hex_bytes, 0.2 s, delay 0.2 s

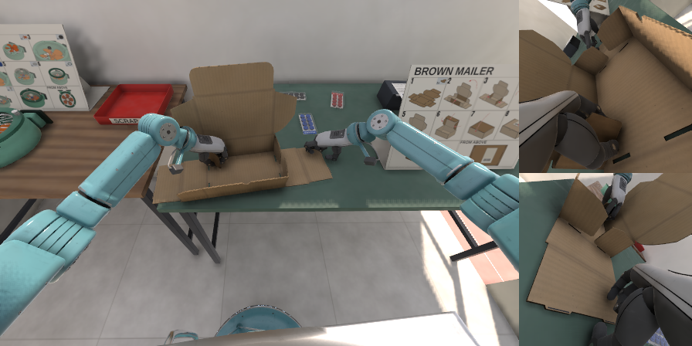R 205 513 466, -8 98 18, -93 -14 33, 24, tips 15 20 106, 17 74 107, 6 44 75. L -145 496 423, -8 98 17, -89 1 -46, 0, tips 17 -38 122, 23 -54 119, 4 -50 112. Base. Camera 512, 0 79 61, 100 0 0

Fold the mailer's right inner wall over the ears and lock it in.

80D812802800800800BDE8107FF806800800800800800800800800800800800800FFF800800800800800800800800800800800800
